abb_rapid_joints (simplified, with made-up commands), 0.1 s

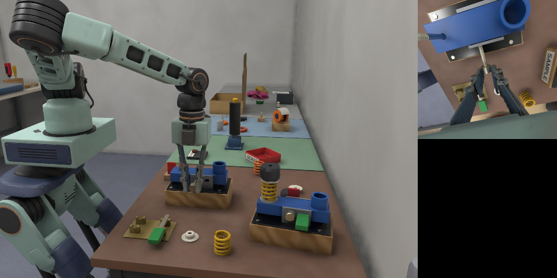R joints -112 -65 -102 124 -75 68 -41, 417 -74 91, -1 -2 -100, 100 1 -1, 20. Torso joints 329. Base. Camera 603 -909 483, -16 94 -29, 99 16 -1
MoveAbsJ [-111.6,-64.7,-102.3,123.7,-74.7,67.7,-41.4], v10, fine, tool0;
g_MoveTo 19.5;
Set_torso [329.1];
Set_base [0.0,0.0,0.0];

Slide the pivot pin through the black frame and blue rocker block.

MoveAbsJ [-112.4,-64.6,-102.3,123.8,-74.7,67.7,-40.5], v40, fine, tool0;
g_MoveTo 10.0;
Set_base [-0.1,0.0,0.0];
